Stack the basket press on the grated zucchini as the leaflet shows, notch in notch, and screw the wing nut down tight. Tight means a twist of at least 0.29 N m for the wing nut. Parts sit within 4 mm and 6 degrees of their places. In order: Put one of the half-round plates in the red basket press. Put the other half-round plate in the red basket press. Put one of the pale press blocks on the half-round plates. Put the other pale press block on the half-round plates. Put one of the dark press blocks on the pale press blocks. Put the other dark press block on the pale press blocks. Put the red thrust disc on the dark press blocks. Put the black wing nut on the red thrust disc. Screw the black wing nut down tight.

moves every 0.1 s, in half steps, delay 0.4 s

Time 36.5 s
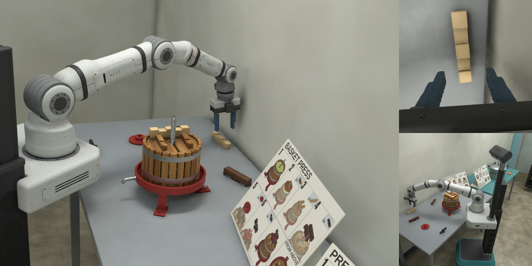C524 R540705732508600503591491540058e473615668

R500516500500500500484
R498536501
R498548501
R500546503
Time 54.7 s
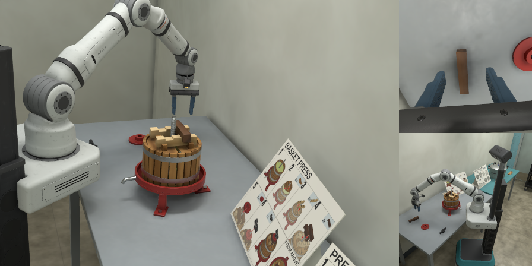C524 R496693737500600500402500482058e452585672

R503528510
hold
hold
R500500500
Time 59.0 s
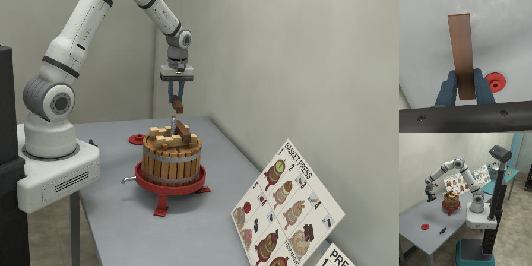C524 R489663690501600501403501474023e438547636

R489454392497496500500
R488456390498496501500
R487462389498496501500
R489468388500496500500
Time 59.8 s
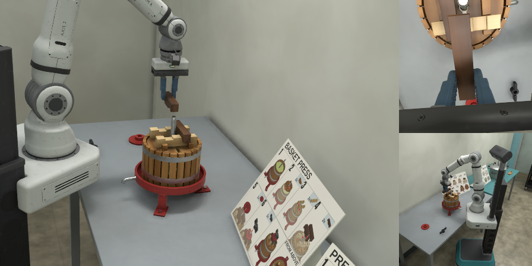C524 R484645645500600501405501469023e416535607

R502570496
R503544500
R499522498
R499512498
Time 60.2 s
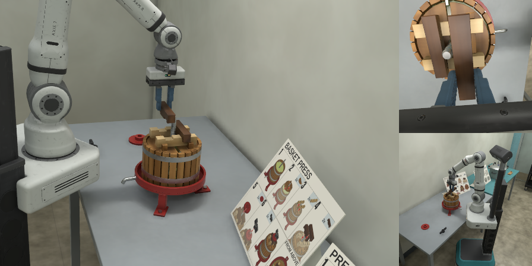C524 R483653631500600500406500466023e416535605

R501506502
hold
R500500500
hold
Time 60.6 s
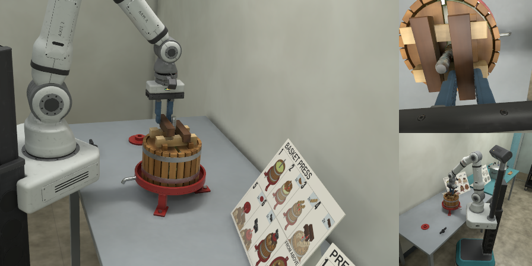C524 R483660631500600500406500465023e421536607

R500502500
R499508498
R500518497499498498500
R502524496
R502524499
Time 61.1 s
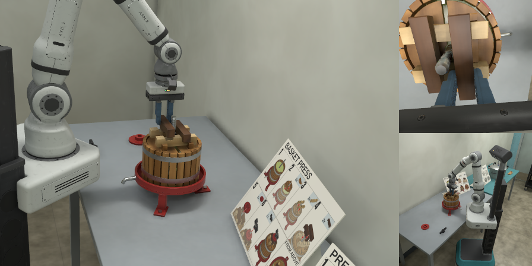C524 R483660631500600500406500465023e422536607

R499516498
R500506500502500499500
hold
hold
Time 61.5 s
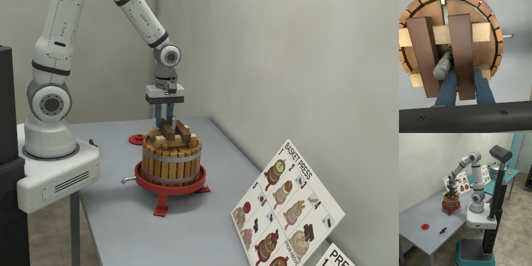C524 R483664631501600499406500465023e425537608

R500502500500500500511
hold
hold
hold
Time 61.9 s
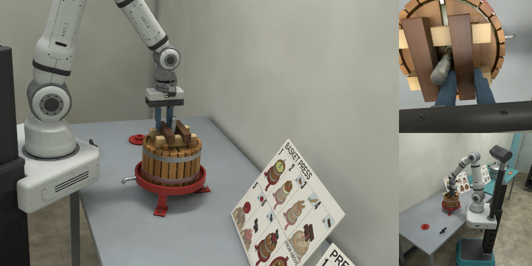C524 R483665631501600500406501465023e425537608

hold
hold
R500472500
R500444503500500500540
R494428519500498500540
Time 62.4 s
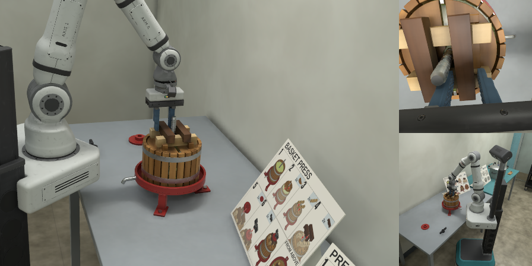C524 R483665631501600500406501465034e425537608

R487438541500496500540
R481474570498496501532
R476514591498494501500
R474540602501494502500
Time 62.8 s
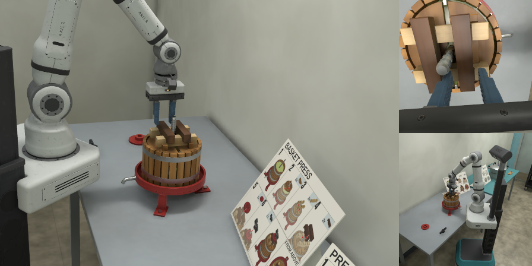C524 R483656632501600500407501464046e418535606

R474548602501494502500
R474550597501496502500
R474554597503494500500
R475556599503494500500
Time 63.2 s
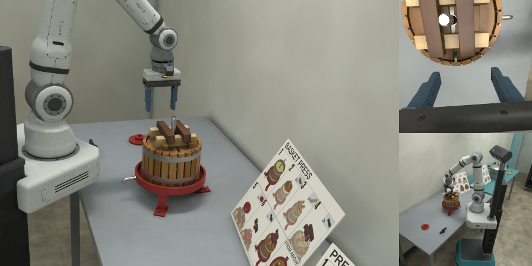C524 R478656649501600499408501461078e419536611

R475554599
R475554596500496500500
R475556596500494500500
R474556597503494500500
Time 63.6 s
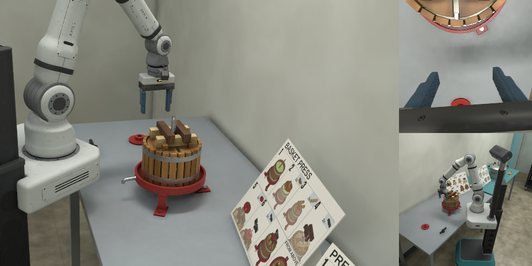C524 R473667669501600500410500457078e427540624

R475556599503496500500
R477556598503496500500
R475556596501496502500
R475556596501494502500
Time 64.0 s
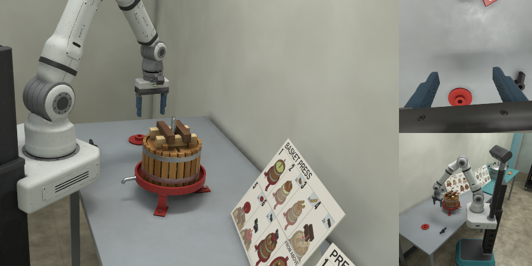C524 R468677688501600499411500454078e432547640

R474556597
R475558596502496499500
R477558592502494499500
R482556574
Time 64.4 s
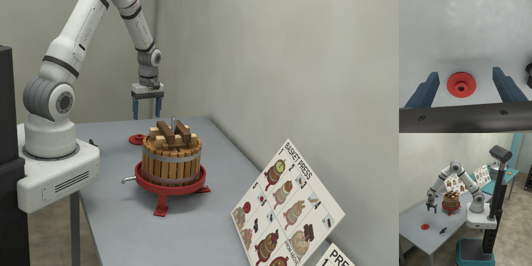C524 R462689708500600499413500451078e434558657

R487550551503496500500
R493538525
R499524508
R500512500
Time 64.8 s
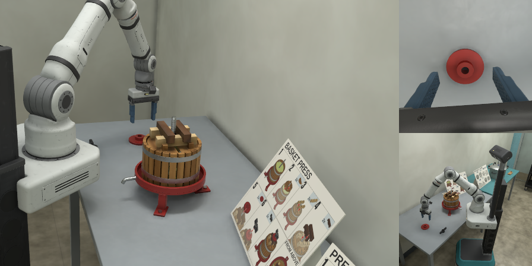C524 R458700726500600499414500448078e433571671

hold
hold
hold
R497518500500500500478
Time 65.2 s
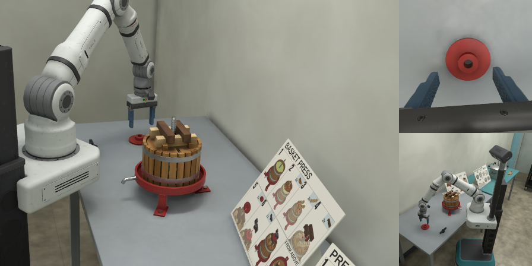C524 R457706730500600500415500448078e434575674

R493538497
R493550497
R495548496
R498542497
R499536498
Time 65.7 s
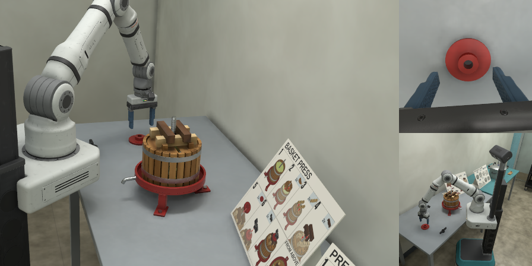C524 R456708729500600500415500448077e434578676

R500522500
hold
hold
R500498500500500500460
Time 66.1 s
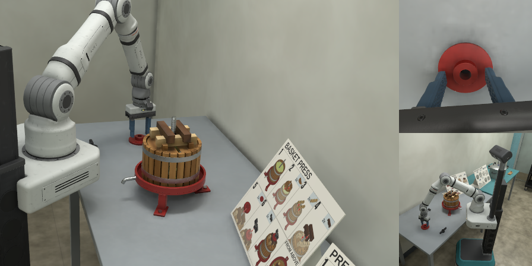C524 R455718729500600500415500448056e435583679

R500500500500500500460
R500500500500500500460
R500500500500500500460
R500500500500500500462
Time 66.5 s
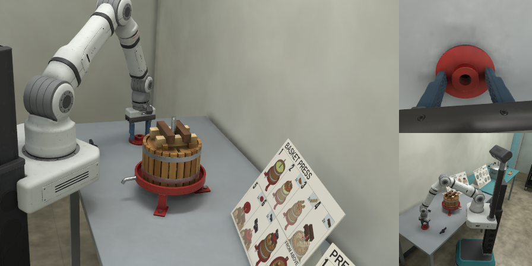C524 R455720729500600500415500448056e436584680

hold
hold
hold
R499470498
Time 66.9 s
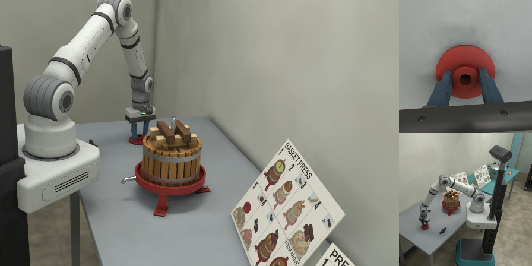C524 R455720729500600500415500448038e436584680

R500440493
R503412473
R503404449
R504404433
R505408428
R505414425
R504416423
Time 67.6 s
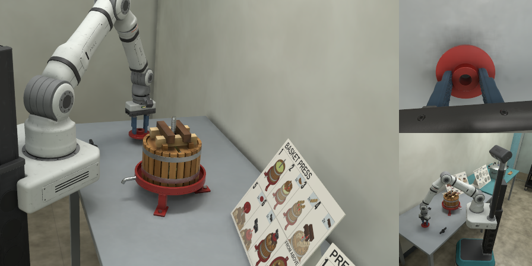C524 R456708725500600501415500447038e434572672

R505416420
R506416419
R508418418
R510420417
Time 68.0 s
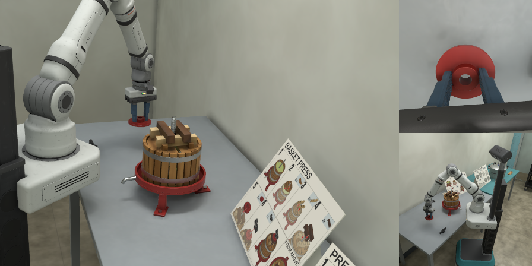C524 R457690711500600501415501448038e431556656

R513422415
R517426414
R523432412
R528436411
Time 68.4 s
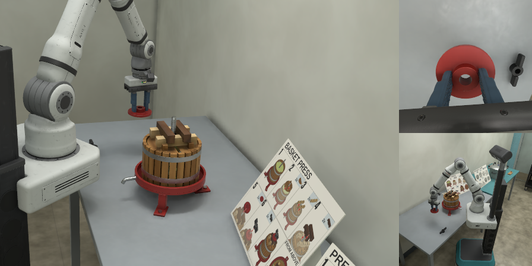C524 R458674695500600501415501448038e426544638

R533440408
R540444408
R546454406
R553460406
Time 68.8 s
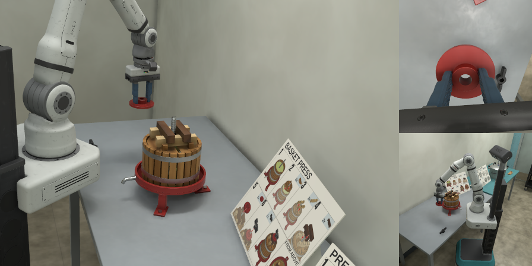C524 R462660677500600501415501448038e419537620

R559468407
R563474409
R565478409
R565482409
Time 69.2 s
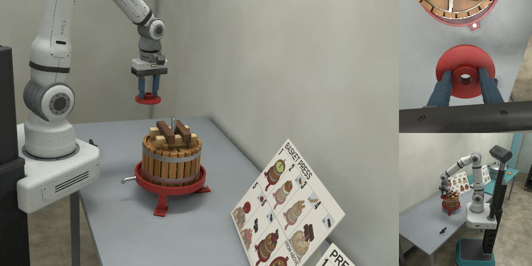C524 R470650658500600501415500448038e413535608

R560488415
R550498430
R531508458
R513514483
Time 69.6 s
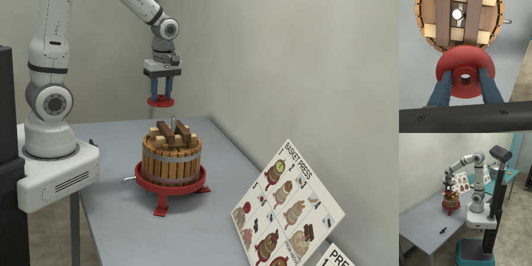C524 R483645640500600501415500448038e414535605

R503514498
R500510500
R500506500
hold
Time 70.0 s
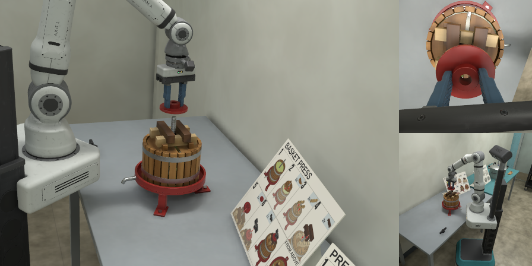C524 R491646628500600500415500448038e417535604

hold
hold
R500506497
R500516497
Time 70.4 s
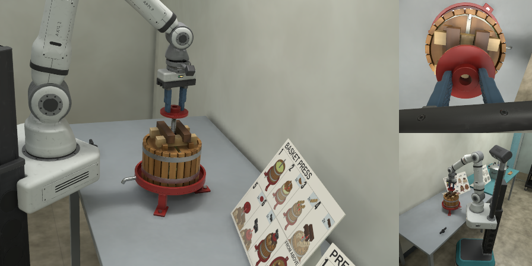C524 R491648628500600500415500448038e419535605

R500522497
R502520499
R500524500
R500528500
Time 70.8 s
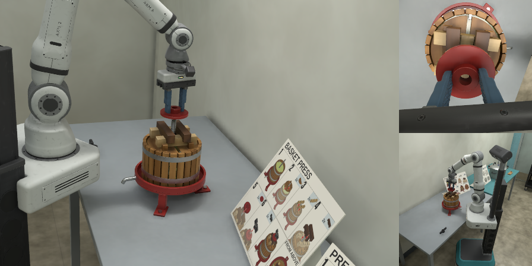C524 R491650627500600500415500448038e420535605

R500530500
R500526500
R499516498
hold
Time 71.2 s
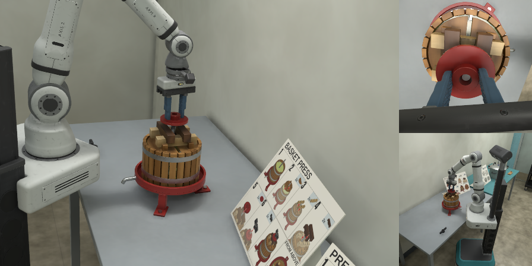C524 R491655627500600500415500448038e424536606

hold
R500500500500500500510
hold
hold
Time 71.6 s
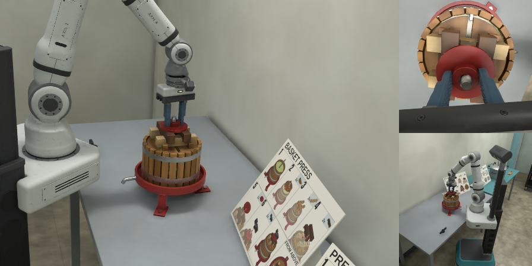C524 R492659627501600500415500448038e426537607

hold
hold
hold
R498470501500498500500
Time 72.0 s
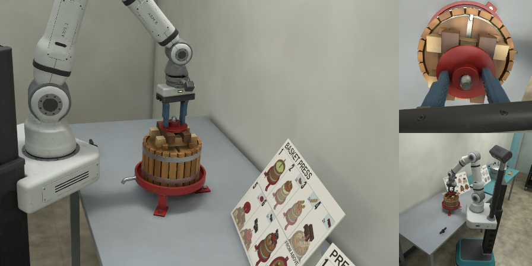C524 R492659627501600500415500448048e426537607

R493440505500492500540
R478434518502478499540
R461454535500466500540
R444484552500460500540
R432506563500460500540
R423526567500460500540
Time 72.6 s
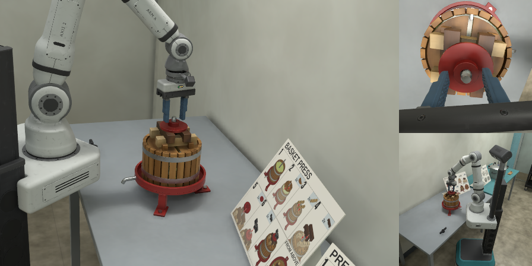C524 R491652628501600500417501444048e419535605

R421538571501462502532
R419548573500462503500
R419552573500464503500
R419554573501466502500
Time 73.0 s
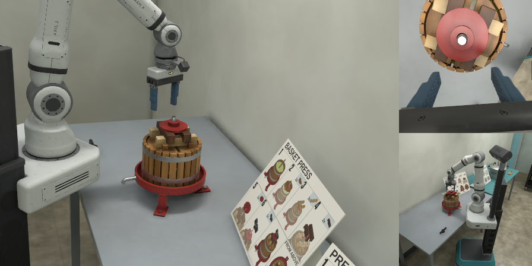C524 R479649639501600500435501424082e412534605

R419554573503466500500
R421554571501466502500
R422556573501466502500
R422556573501466502500
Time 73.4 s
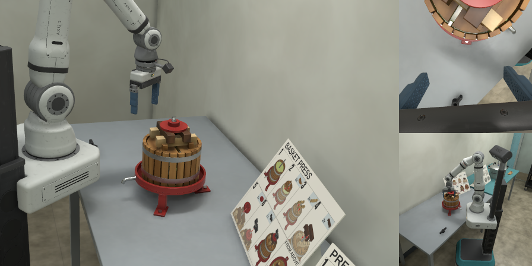C524 R462659653501600499457500410110e413535610

R420556574501466502500
R421556571501466502500
R422558573501466502500
R424560572501466502500
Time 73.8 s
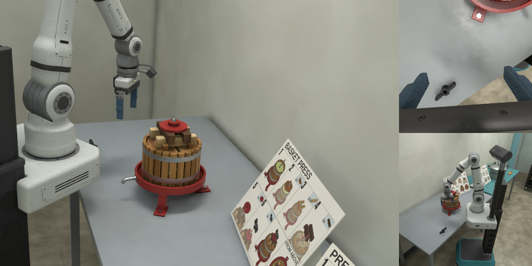C524 R446670668501600500480500402110e416537623

R425562571503466500500
R427568567501464502500
R433574560501464502500
R456578541501468502500
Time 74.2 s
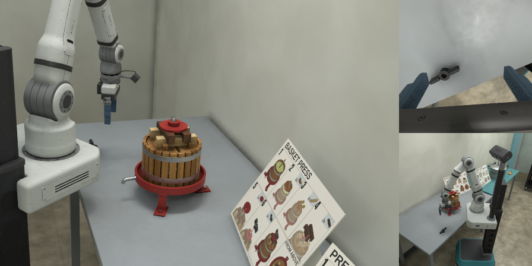C524 R430681683500600499504499400110e415543640

R480576520501474502500
R496558505501484502500
R498534501
R500514500
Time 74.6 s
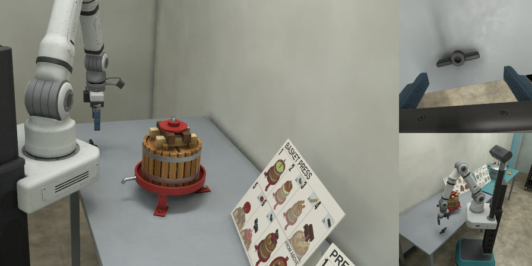C524 R416695695500600500529499404110e410553659

hold
hold
hold
R502520499
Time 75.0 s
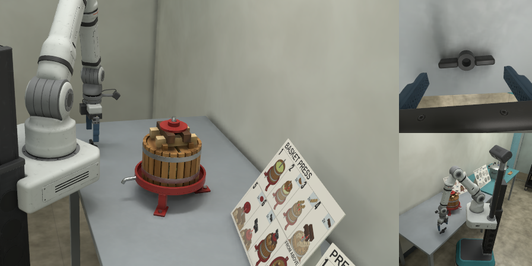C524 R414705697500600500538500408110e411559666

R503538498500502500500
R503550498
R503546498
R502542499
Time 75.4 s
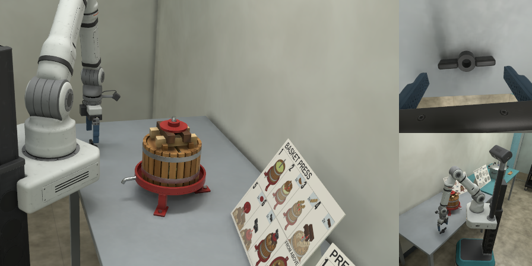C524 R414706697500600500538500407110e411560667

R501536502
R500522500
hold
hold
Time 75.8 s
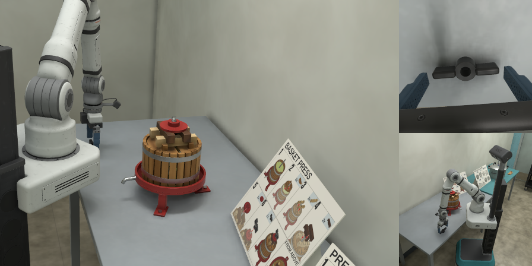C524 R415715696500600500537500407110e413568674

R500500500500502500460
R500500500500502500460
R500500500500500500460
R500498500500500500460
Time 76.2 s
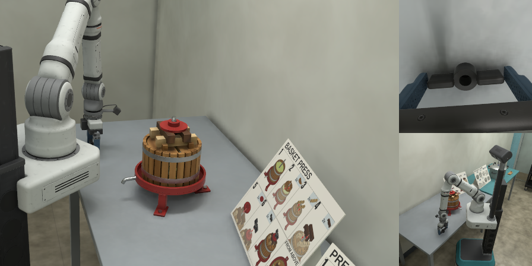C524 R415719696500600500537500407110e413570676

R500498500500500500490
R500498500500500500490
R500498500500500500490
hold
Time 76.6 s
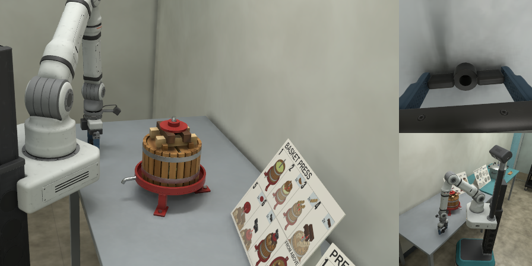C524 R415719696500600500537500407102e413570676

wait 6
R499496498
hold
hold
hold
R502470499500496500500
R507438495500492500500
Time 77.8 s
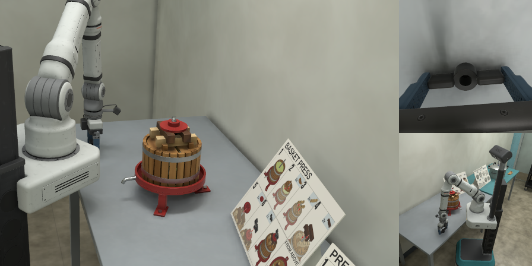C524 R415719696500600500536500407102e413570676

R522412482502482499500
R538404468500474500500
R551404458500468500500
R557408452500468500500
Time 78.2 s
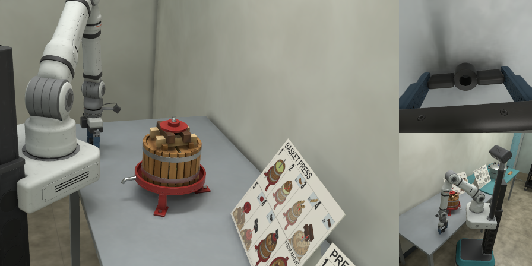C524 R415714696500600500539500408102e413565671

R557412449499466498500
R560412450499468498500
R560412450499468498500
R562414449498468501500
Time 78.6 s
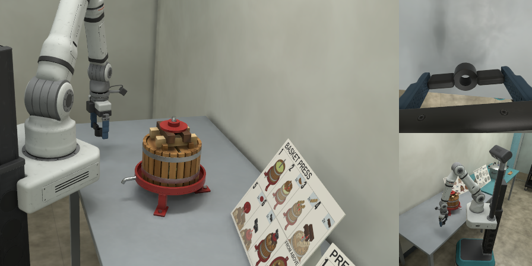C524 R425695688500600501557501418102e416550653

R563418447498466501500
R566420445500466500500
R567422442499468498500
R569426438499468498500
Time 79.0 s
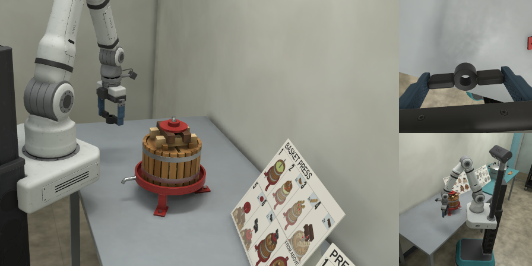C524 R437677678500600500574500433102e417540631

R571432437499466498500
R574438435499466498500
R576444431499466498500
R579450429499466498500
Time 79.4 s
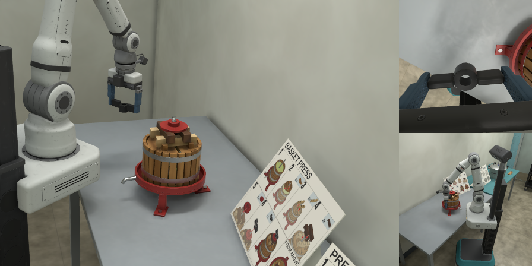C524 R450661666500600500588500452102e413535614

R580460423498466501500
R582466422497468500500
R582474419499468498500
R581478420499466498500
